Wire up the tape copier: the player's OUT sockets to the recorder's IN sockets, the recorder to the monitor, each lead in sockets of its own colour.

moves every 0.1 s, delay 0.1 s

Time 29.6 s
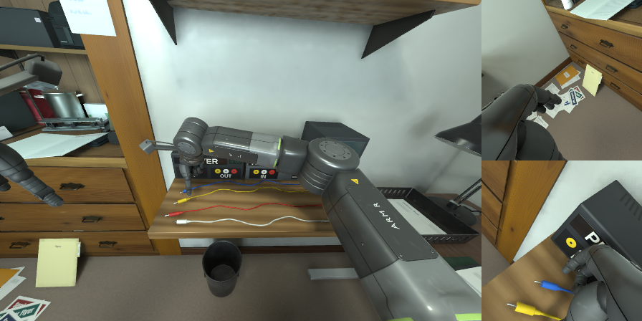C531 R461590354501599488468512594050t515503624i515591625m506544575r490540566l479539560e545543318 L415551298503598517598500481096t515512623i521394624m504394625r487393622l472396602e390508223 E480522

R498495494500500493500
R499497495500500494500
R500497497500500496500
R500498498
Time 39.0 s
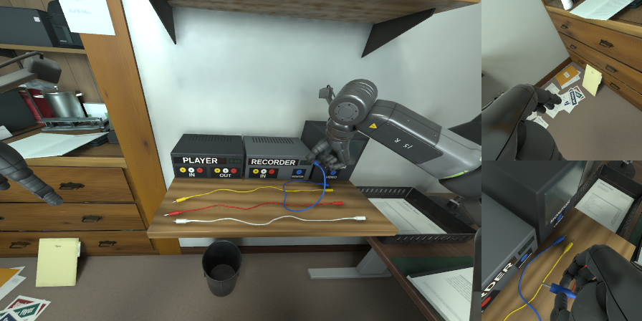C531 R562567356459588525590536524000t517536606i519557608m506545563r490543556l478542551e615543292 L415550298503598517598500481096t515512623i521394624m504394625r487393622l472396602e389508223 E480522

R508552508499505500500
R506544509499506500500i501492495
R503533512499507500500i501493496
R500521514499509500500t502509496i502491495
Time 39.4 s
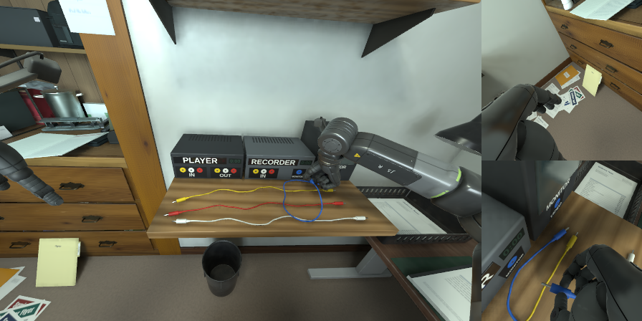C531 R566589361461588527592537514000t517536606i518557608m506545563r490543556l478542551e617550291 L415550298503598517598500481096t515512623i521394624m504394625r487393622l472396602e389507223 E480522

R498513514498509501500t501507496i501493496
R498507511499507501500
R499503505
hold
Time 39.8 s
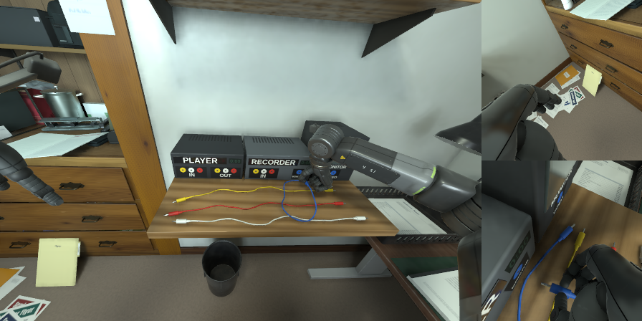C531 R565593365463588529592538504000t517536606i518557608m506545563r490543556l478542551e614550294 L415550298503598517598500481096t515512623i521394624m504394625r487393622l472396602e389507223 E480522

hold
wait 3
R499498499
R498497498
hold
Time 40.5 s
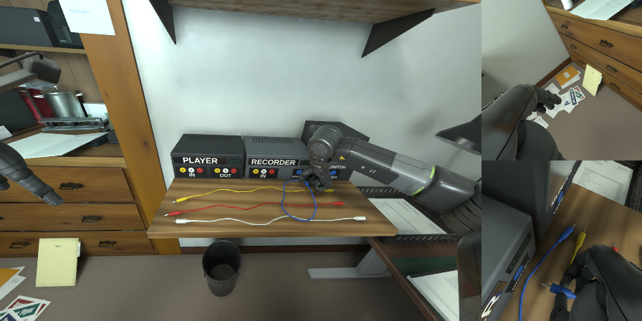C531 R565593366463588529592538504000t517536606i518557608m506545563r490543556l478542551e614550295 L415550298503598517598500481096t515512623i521394624m504394625r487393622l472396602e389507223 E480522

hold
hold
R499499506499502500500
R499499513499503499500e490494509
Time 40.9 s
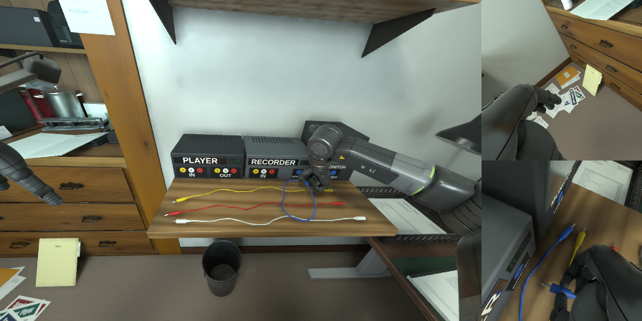C531 R565593366463588529592538504000t517536606i518557608m506545563r490543556l478542551e613550295 L415550298503598517598500481096t515512623i521394624m504394625r487393622l472396602e389507223 E480522

R498500516499503499500
R499499514500503500500
R500500508
R500498502500501500500
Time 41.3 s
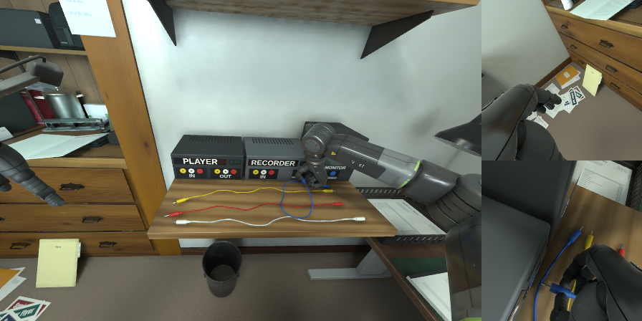C531 R565594372464589530593537500000t517536606i518557608m506545563r490543556l478542551e610549299 L415551298503598517598500481096t515512623i521394624m504394625r487393622l472396602e389508223 E480522

hold
hold
hold
R499498502
R499498505501500500500
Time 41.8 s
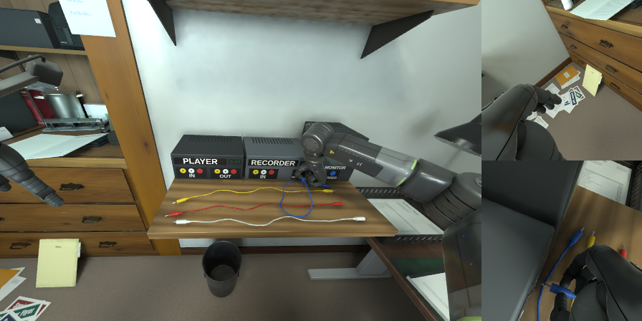C531 R565594372465589530593537499000t517536606i518557608m506545563r490543556l478542551e609549299 L415551298503598517598500481096t515512623i521394624m504394625r487393622l472396602e389508223 E480522

R499498506
R499499506
R499499506
R499499506
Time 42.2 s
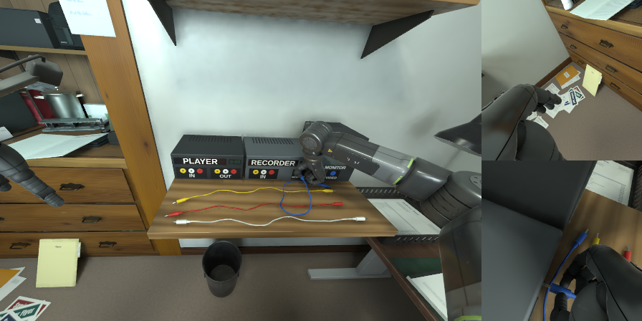C531 R565594375464588530593537499000t517536606i518557608m506545563r490543556l478542551e607549301 L415551298503598517598500481096t515512623i521394624m504394625r487393622l472396602e389508223 E480522

R499498504t502509496i502491495
Rt502511495i502490494
Rt502513494i502488493
Rt503514493i503487492
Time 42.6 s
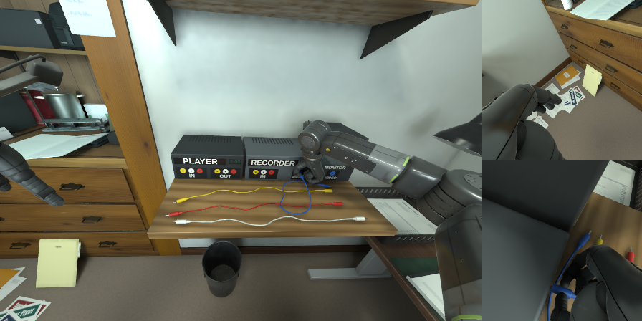C531 R564594377465588530593537499000t517536605i519557608m506545563r490543556l478542551e606549301 L415551298503598517598500481096t515512623i521394624m504394625r487393622l472396602e389508223 E480522

Rt503515492i501485491
Rt503516491i499484489
Rt504516491
hold
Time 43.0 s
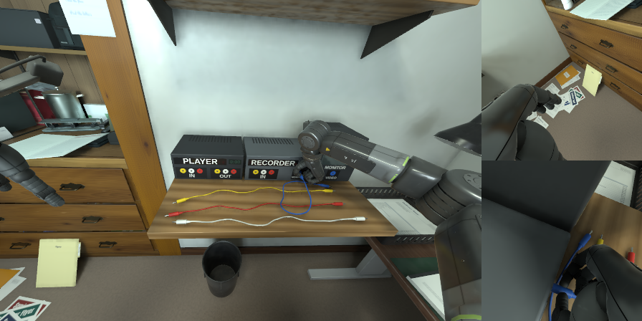C531 R564594377465588530593537499000t516537606i519557608m506545563r490543556l478542551e606549301 L415551298503598517598500481096t515512623i521394624m504394625r487393622l472396602e389508223 E480522

Rt503510495i502489494
Rt501503499i501497499
R500499500t500499500i500501500
Rt500499500
Rt500498500i499501499
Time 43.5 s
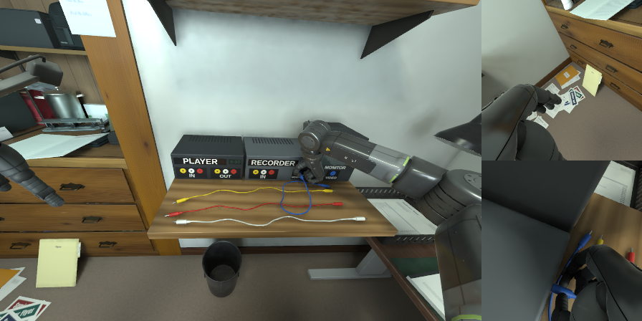C531 R565594377464588531593537499001t516536606i519558608m506545563r490543556l478542551e606549301 L415551298503598517598500481096t515512623i521394624m504394625r487393622l472396602e389508223 E480522

Rt500498500i499502499
R500499498t500498500
R500499495503500500500
R500499491505500500500t501500500i500502500m500499504r500499502l500499501
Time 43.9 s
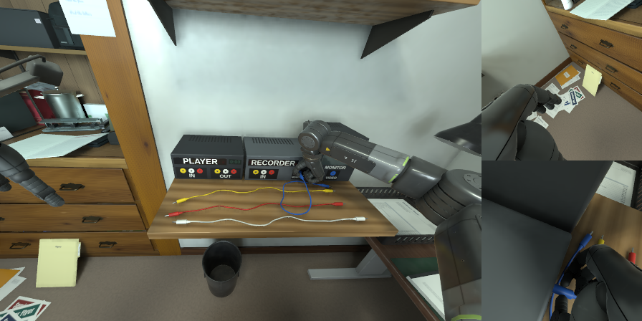C531 R565594377464588531593537500005t516533606i518560607m506545563r490543556l478542551e607549301 L415551298503598517598500481096t515512623i521394624m504394625r487393622l472396602e389508223 E480522

R500499489506500500500m500499506r500498506l501498505
R500499489506500500500t501500500m500500506r500499505l500499504
R500499490506500500500m500500506r500499503l501498504
R500499491505500500500m500499505r500500502l501498503
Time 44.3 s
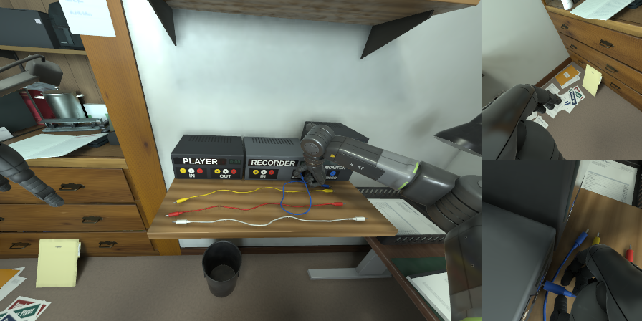C531 R565594374465586537593537502005t517533606i518562607m506544568r490541561l478540555e610550298 L415551298503598517598500481096t515512623i521394624m504394625r487393622l472396602e389508223 E480522

R499499494m500500502r500500502l501499503
Rm500500502r500500502
Rm500500502r500500502
R500498499t501503500i500497500r500499503l500500502
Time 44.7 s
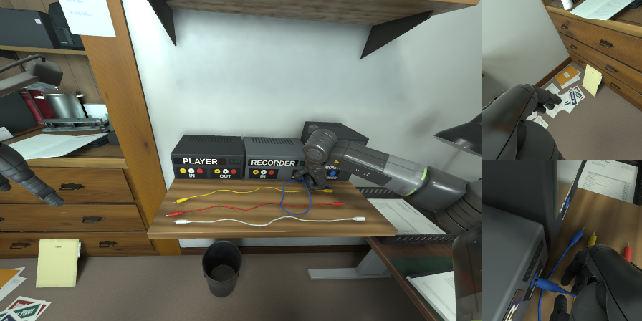C531 R565594372465584541593537504005t517533606i518562607m506544573r490541564l479539558e613551296 L415551298503598517598500481096t515512623i521394624m504394625r487393622l472396602e389508223 E480522

Rt501504500i500495500
hold
Ri500495500
Ri501495500
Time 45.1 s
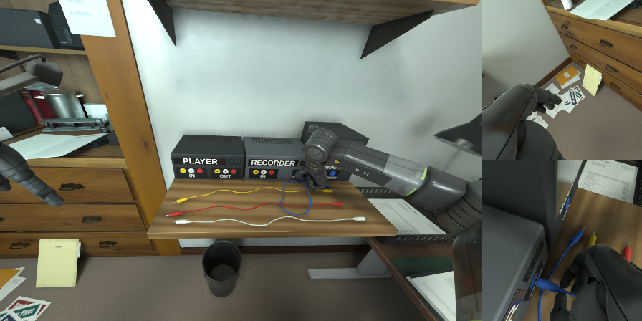C531 R565594372465584541593537504000t518537606i518557608m506543574r490540566l479539560e613551296 L415551298503598517598500481096t515512623i521394624m504394625r487393622l472396602e389508223 E480522

Rt500501500i501495500
Rt500498500i500499499
Rt500507496i501492495m500500498r500500498l500501498
Rt502515492i503486491m500500497r500500497l501500497
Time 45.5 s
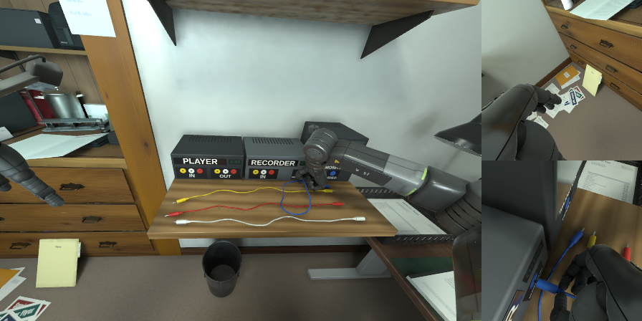C531 R565594372465584541593537504000t518536606i519554607m506544574r490540566l479539559e613551296 L415551298503598517598500481096t515512623i521394624m504394625r487393622l472396602e389508223 E480522

Rt503518489i504483489m500500497r500500497l501500497
R499499500m500500497r500500497l501501497
R499499505t502516491i503485490m500500497r500500497l501500497
R498499510501500501500t501512494i502489493m500500497r500500497l500500498
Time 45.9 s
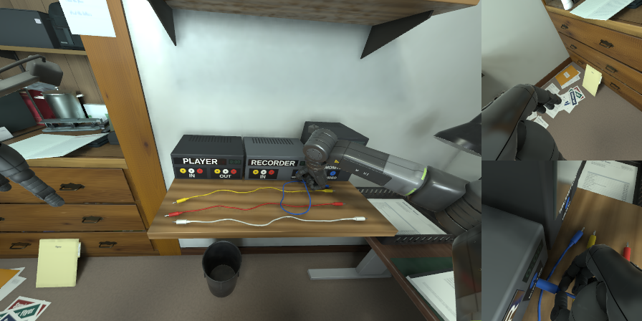C531 R565594372465584541593537504000t517538606i519553608m507544569r490540561l479540555e612551296 L415551298503598517598500481096t515512623i521394624m504394625r487393622l472396602e389508223 E480522

R498499514t502513493i503487492m500500497r500500497l500500498
R497499515t503515491i503485490m500500497l500500498
Rt503516490i503484489m500500497r500501497l500501498
Rt503518489i504482488m500500497l500501498
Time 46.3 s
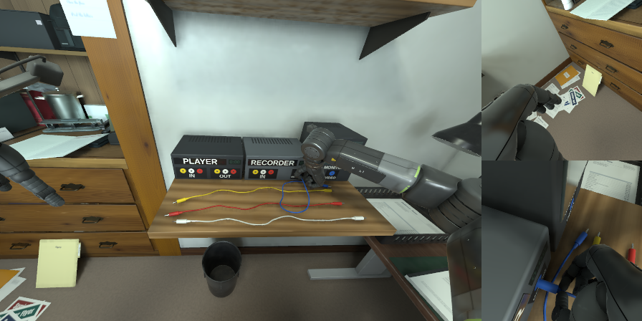C531 R564595376464584541593538504000t517538606i519553608m507544566r491540559l479539553e611551299 L415551298503598517598500482096t515512623i521394624m504394625r487393622l472396602e389508224 E480522

R498500509
Rm500501498r499501499l500501499
hold
hold
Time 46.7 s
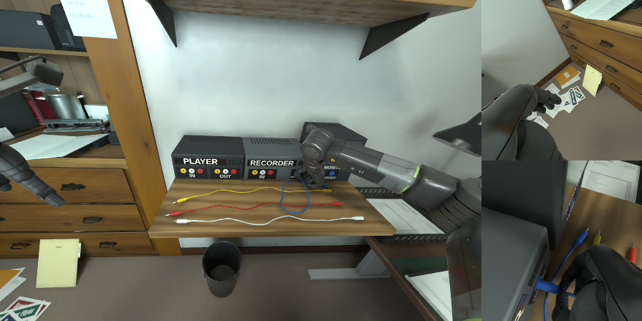C531 R564595376464584541593538504000t516538606i519553607m507545563r490541556l478541551e611551299 L415551298503598517598500482096t515512623i521394624m504394625r487393622l472396602e389508224 E480522

Rr500502499l500501500
hold
R499499508t503516490i503485489m500500501r500501500
R499499505t502508495i501494495m500498503r500498503l501498503
R500498502t501498500i499504499m500499506r500499505l501497505
R501497499500500500500t501494502i499508501m500499509r500498506l500499504
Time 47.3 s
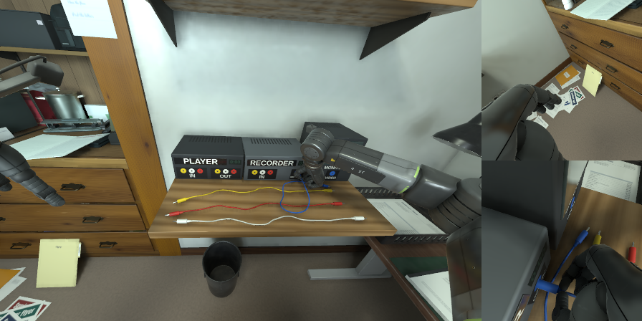C531 R564595375464584541592538504000t517538605i519554607m507543565r490542558l478541553e611551298 L415551298503598517598500481096t515512623i521394624m504394625r487393622l472396602e389508224 E480522

R502494497t501493502i499509501l500499502
R502491494t501494502i499506501m500500505r500500502l500500502
R504486488t501498500i500501500r500500502
R505482480500499500500t500500499r500500502l501500502
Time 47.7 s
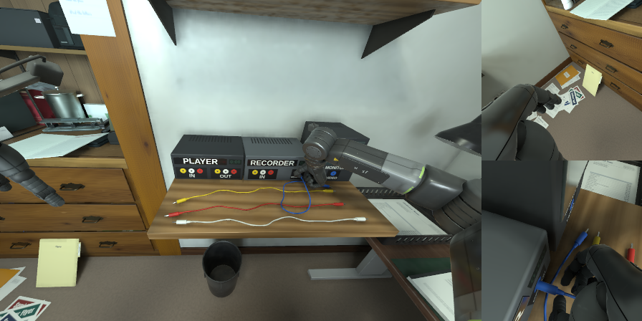C531 R565592373464584541593538504007t518531607i518563608m507543573r490541563l478539557e613551295 L415551298503598517598500481096t515512623i521394624m504394625r487393622l472396602e389508223 E480522

R498481478501495499500t500501499r500500502
R485485480502489498500r500500502l500500502
R473490483503484497500
R467493485503481497500l500500501e498495502
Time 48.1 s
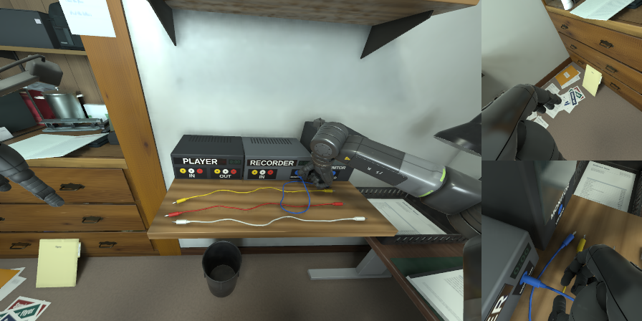C531 R562586365461584539592536514006t518532606i518562608m507543574r490541565l478539559e615550293 L415551298503598517598500481096t515512623i521394624m504394625r487393622l472396602e389508223 E480522

R465494486503480497500e495494504
R464494486503480497500e495495505
R465494487504480497500e493496506
R466495488504480497500
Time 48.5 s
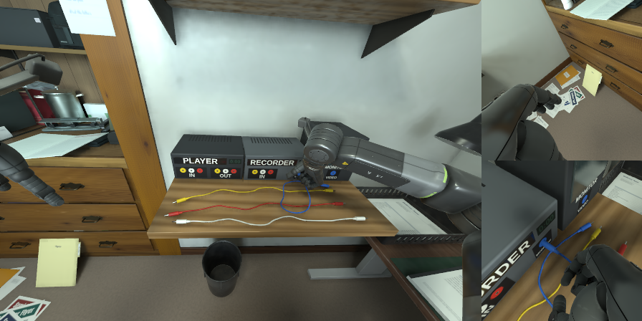C531 R550584360456584532587531537005t518532606i518562608m507543574r490541566l478539560e614548294 L415551298503598517598500481096t515512623i521394624m504394625r487393622l472396602e389508223 E480522

R465495490504480497500
R465496492503480497500
R464497493503480497500
R465497494503480497500
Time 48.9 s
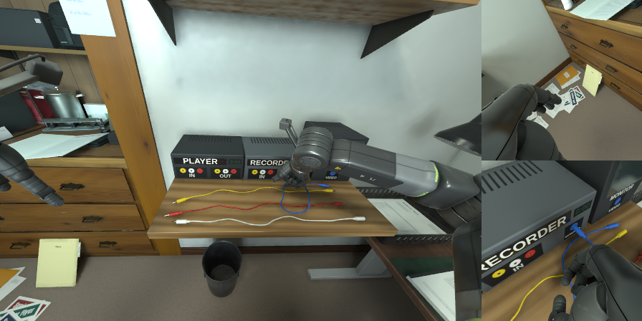C531 R533583356452585522572524565005t518532606i518562608m507543574r490541566l478539560e609546299 L415551298503598517598500481096t515512623i521394624m504394625r487393622l472396602e389508223 E480522

R465498496504480498500
R464498498504480498500
R465499498503481497500e483495512
R464498498504480497500e484494511
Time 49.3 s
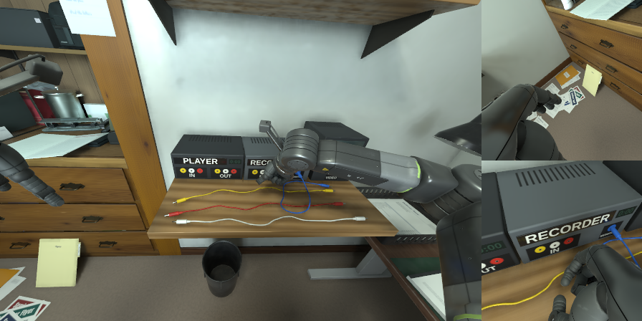C531 R519583354450586512552518584005t518532606i518562608m507543574r490541566l478539560e603545303 L415551298503598517598500481096t515512623i521394624m504394625r487393622l472396602e389508223 E480522

R465498498504480498500
R464499497504480497500
R465499497503481497500
R464499497503481497500
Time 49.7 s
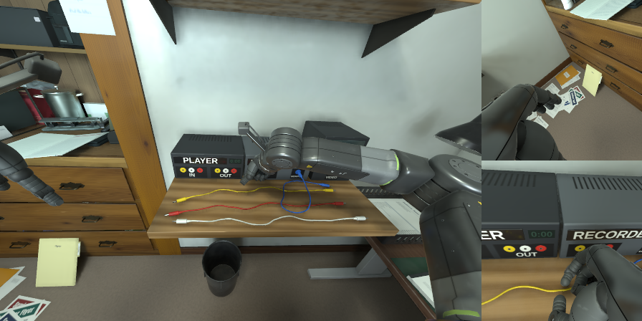C531 R504582353452588503527512596005t518532606i518562608m507543574r490541566l478539560e596544308 L415550298503598517598500481096t515512623i521394624m504394625r487393622l472396602e389507223 E480522

R465501498504480498500
R465503497504480498500
R465506497504481497500
R464508496504480497500e476499510
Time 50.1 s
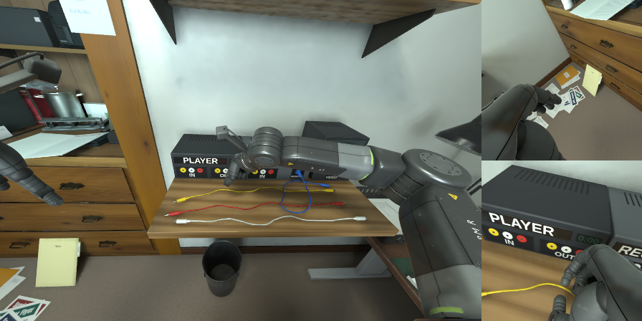C531 R490584352456590494500507600005t518532606i518562608m507543574r490541566l478539560e587544312 L415551298503598517598500481096t515512623i521394624m504394625r487393622l472396602e389507223 E480522

R464511496504480497500e475503510
R465512495503481498500e474506510
R465515494503481498500e475507509
R466514495504481498500
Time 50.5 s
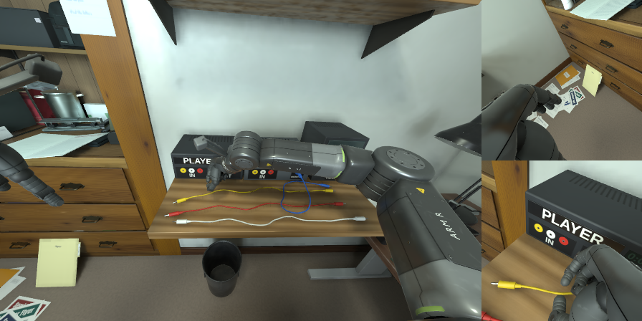C531 R477588351462592488476503597005t518532606i518562608m507543574r490541566l478539560e579545316 L415551298503598517598500481096t515512623i521394624m504394625r487393622l472396602e389508223 E480522

R470512496503483498500
R478509497502488498500
R486506497502492499500
R494502498
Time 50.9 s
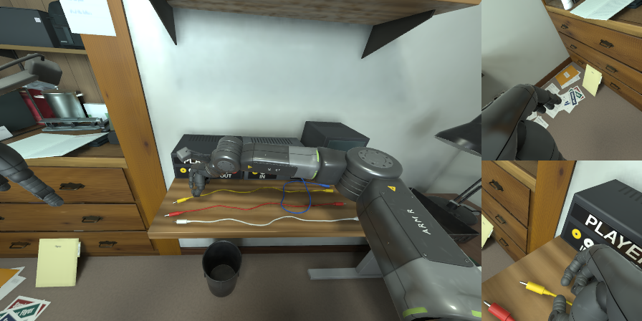C531 R465594349469593483454501589005t518532606i518562608m507543574r490541566l478539560e569548318 L415551298503598517598500481096t515512623i521394624m504394625r487393622l472396602e390508223 E480522

hold
hold
R501499499500500500500
hold
R496502498
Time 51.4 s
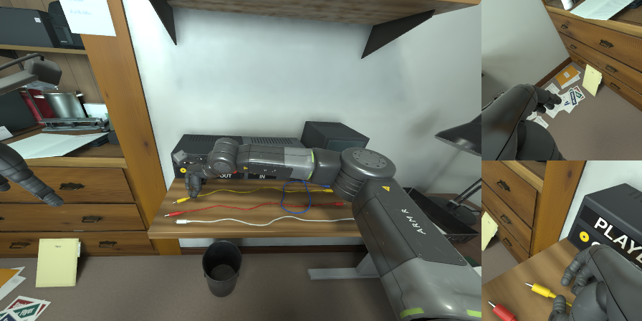C531 R463595349470594483451500587005t518532606i518562608m507543574r490541566l478539560e568548319 L415551298503598517598500481096t515512623i521394624m504394625r487393622l472396602e389508223 E480522

R489507494500501500500
R485512492
R487515493500501500500
R493515497
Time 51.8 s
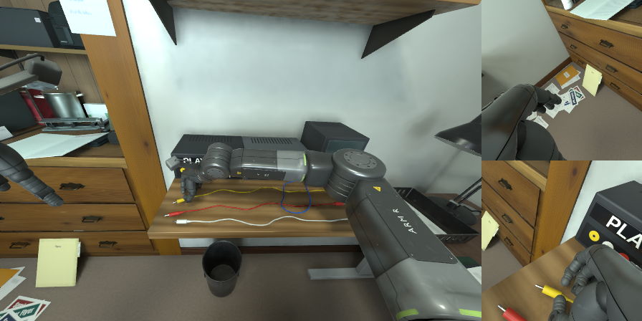C531 R459598347470594483451500587005t518532606i518562608m507543574r490541566l478539560e565549319 L415551298504598517598500481096t515512623i521394624m504394625r487393622l472396602e390508223 E480522

R498513498
R501508499
R501503499
hold
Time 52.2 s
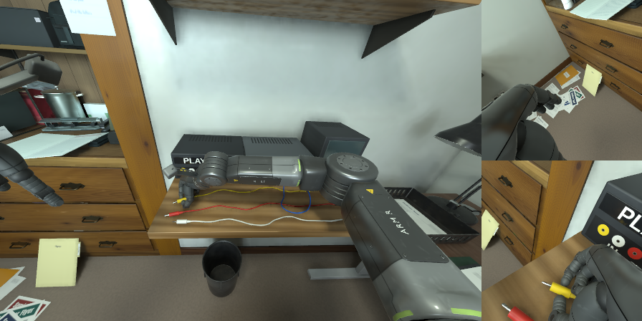C531 R457603346469594483452500588005t518532606i518562607m507543574r490541566l478539560e563552320 L415551298503598517598500481096t515512623i521394624m504394625r487393622l472396602e390508223 E480522

hold
Rt499505500i500495500
hold
hold
Rt500499500i500499500
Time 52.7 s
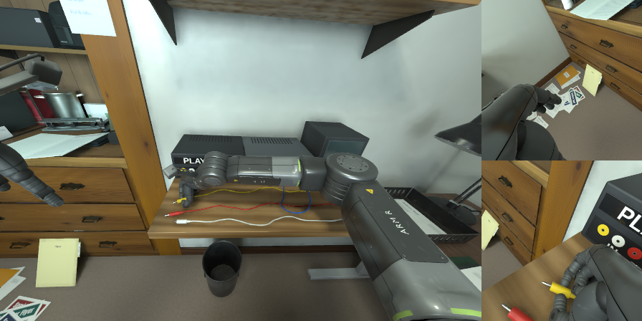C531 R457603346469594483452500588001t517535606i518559608m507543574r490541566l478539560e563552320 L415551298504598517598500481096t515512623i521394624m504394625r487393622l472396602e389508223 E480522

Rt501502498i501496497m500501498r500500498l501500498
Rt501506497i502493496m500500497r500500497
Rt501508496i502492496m500500497r500500497l501500497
Ri501492497m500500497r500500497
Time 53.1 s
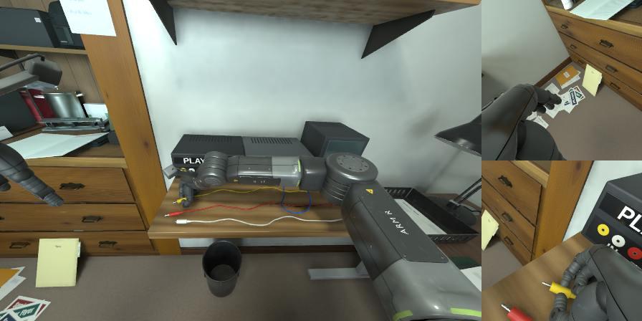C531 R457603346470594483452500588000t518535605i519557607m507544572r490541564l479539558e563552320 L415551298504598517598500481096t515512623i521394624m504394625r487393622l472396602e390508223 E480522

Rt500508497m500500497r500500497l500500498
Rt500507497i500493497m500500497r500500497l500500498
Rt501508497i501493497m500500497r500500497l500501498
Rt501510495i502491495m500500497l501501498
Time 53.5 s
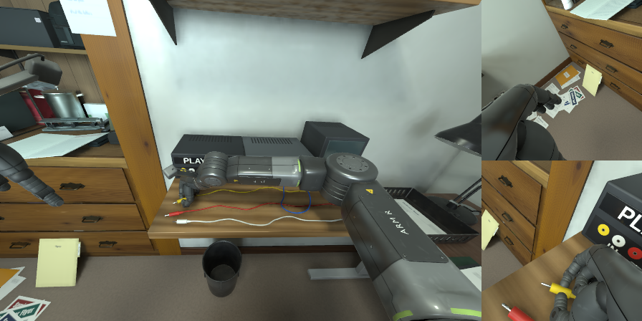C531 R457603346470594483452500588000t518536605i519557607m507543568r490540560l479539555e563552320 L415551298504598517598500481096t515512623i521394624m504394625r487393622l472396602e390508223 E480522

R501496500t502515492i503487492m500500497r500501497l500501498
R501491499500501500500i503486492l500501498
R501482498499504500500t502514493i503487493m500501498
R502476496498507500500t501509496i502491496m500501498r499501498l500501498
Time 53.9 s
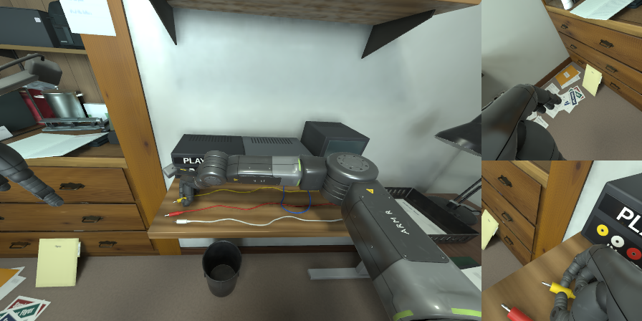C531 R458602346470594483452500588000t518536605i519557607m507543565r490541557l479541552e563552320 L415551298504598517598500481096t515512623i521394624m504394625r487393622l472396602e390508223 E480522

R505477497497511500500t501506497i501493497
R509483499496514501500m500501499r500501499
R513489502495517501500r500502500
R515491504495518501500t501507497
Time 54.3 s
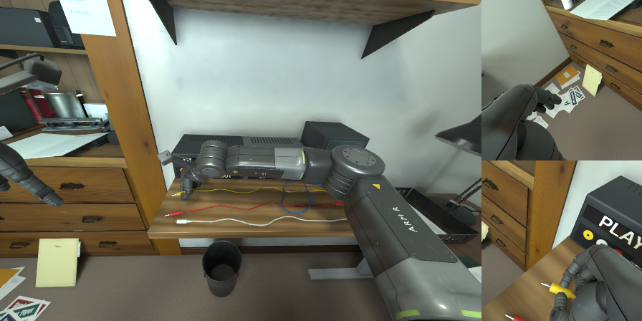C531 R459594346467593484465504594000t518536606i518557608m507545563r490542556l478542551e563547319 L415551298504598517598500481096t515512623i521394624m504394625r487393622l472396602e390508223 E480522

R515491503495519500500
R515492503495519500500
R515492503494519501500
R515492503494519501500
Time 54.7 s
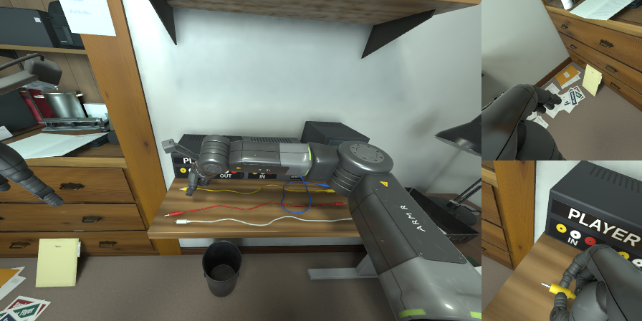C531 R466591348462591487494511599000t518536606i518557608m507545562r490544556l478542551e565544318 L415551298504598517598500481096t515512623i521394624m504394625r487393622l472396602e390508223 E480522

R515492503495519501500e500490498
R514493503495519500500
R513495504495517500500
R512497504495515500500
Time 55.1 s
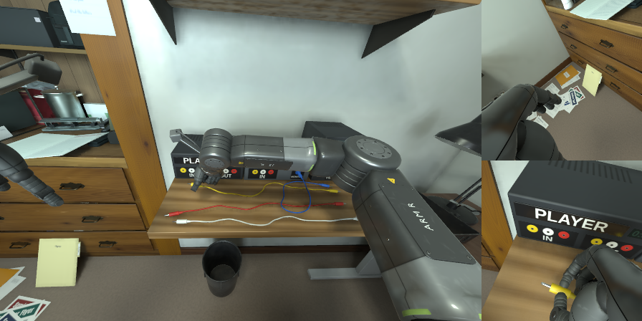C531 R470588349458590491517518597000t518536606i518557608m507545562r490544556l478542551e565541318 L415551298504598517598500481096t515512623i521394624m504394625r487393622l472396602e390508223 E480522

R510499503496512501500
R509499503497511500500
R509500504497510500500
R509501504498510500500
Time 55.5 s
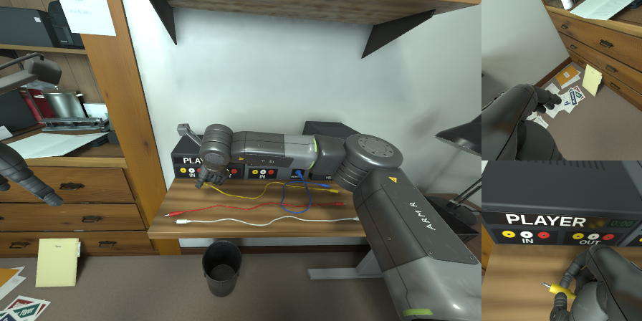C531 R474588351456589494535524590000t518536606i518557608m507545562r490544556l478542551e565540318 L415551298503598517598500481096t515512623i521394624m504394625r487393622l472396602e390508223 E480522

R509502504498510500500
R509502504497510500500
R508502504497510501500
R509502504497510501500
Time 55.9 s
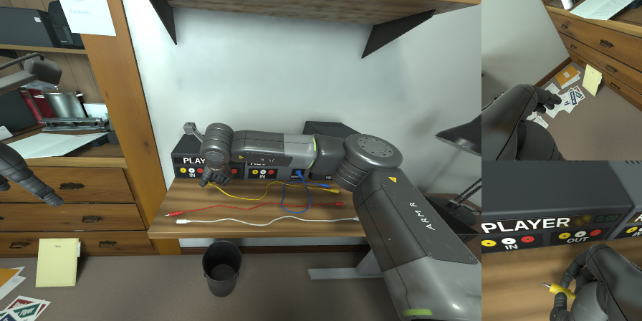C531 R478589353455589497549528583000t518536606i518557608m507545562r490544556l478542551e565541318 L415551298503598517598500481096t515512623i521394624m504394625r487393622l472396602e390508223 E480522

R509502504497510500500
R509502504497510500500
R508502504497510500500
R508502505497510501500
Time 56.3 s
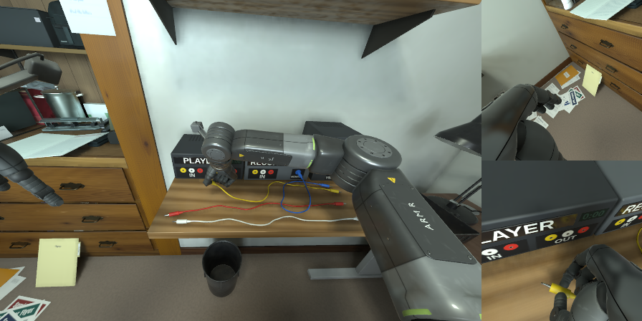C531 R481590355454589500560532573000t518536606i518557608m507545562r490544556l478542551e565541318 L415551298503598517598500481096t515512623i521394624m504394625r487393622l472396602e390508223 E480522

R508502505497510501500
R509502504497510500500
R509502504498511500500
R508502504498510500500
